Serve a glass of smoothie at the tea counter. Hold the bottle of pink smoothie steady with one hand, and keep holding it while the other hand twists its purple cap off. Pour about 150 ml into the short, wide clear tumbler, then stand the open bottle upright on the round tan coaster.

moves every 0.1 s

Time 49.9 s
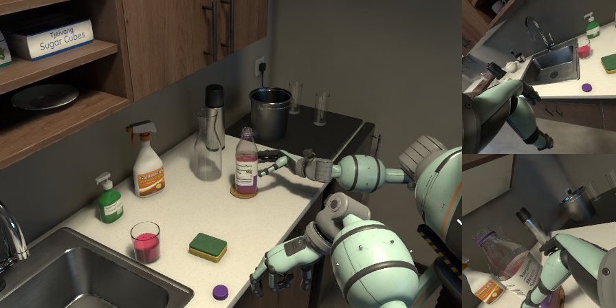C530 R526698573404527495494496600096t515487623i521606624m504606626r487606622e658696547 L526674413500600500600500509076t515499624i523408626m506408625r490460566e573637335

R550478504e534496481
R548477504e530496480
R541479503e521499481
R533482503e513503483
R523487503e505506488
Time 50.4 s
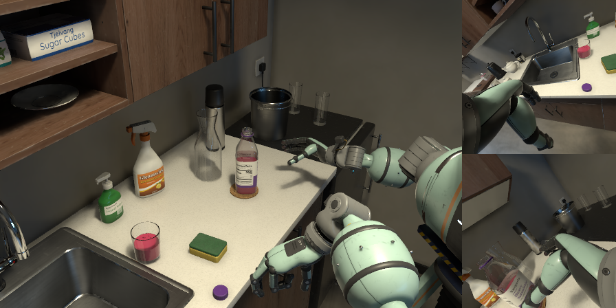C530 R548687574404527495494496600096t515487623i521606624m504606626r487606622e677693534 L526674413500600500600500509076t515499624i523408626m506408625r490460566e573637335

R516491502e499508493
R509495501
R505498501
hold
hold
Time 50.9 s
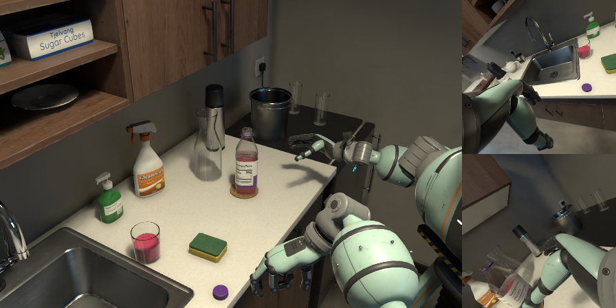C530 R552685575404526495494496600096t515487623i521606624m504606626r487606622e680693530 L526674413500600500600500509076t515499624i523408626m506408625r490460566e573637335

hold
hold
hold
hold
hold
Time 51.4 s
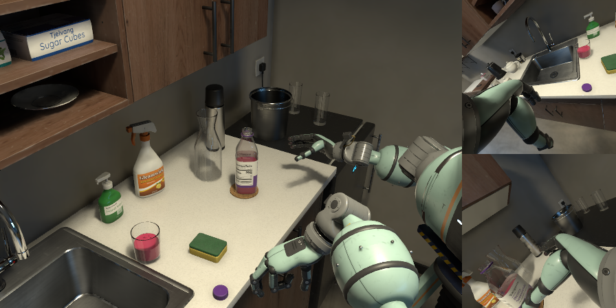C530 R552685575404526495494496600096t515487623i521606624m504606626r487606622e680693530 L526674413500600500600500509076t515499624i523408626m506408625r490460566e573637335

hold
hold
hold
hold
hold
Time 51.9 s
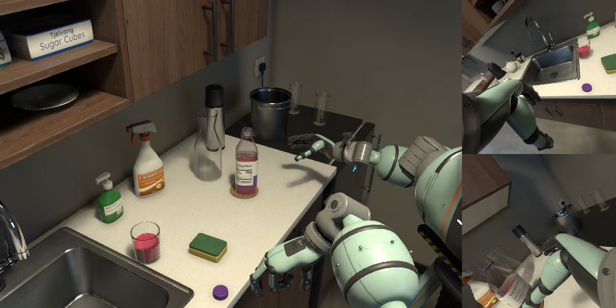C530 R552685575404526495494496600096t515487623i521606624m504606626r487606622e680693530 L526674413500600500600500509076t515499624i523408626m506408625r490460566e573637335

hold
hold
hold
hold
hold
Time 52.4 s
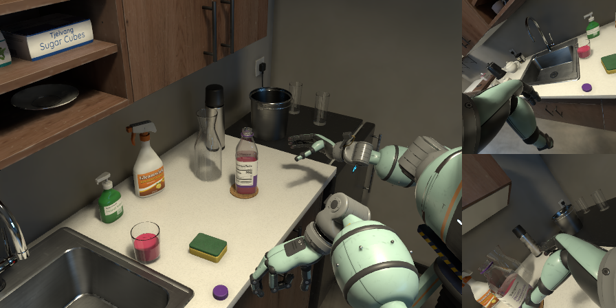C530 R552685575404526495494496600096t515487623i521606624m504606626r487606622e680693530 L526674413500600500600500509076t515499624i523408626m506408625r490460566e573637335

done
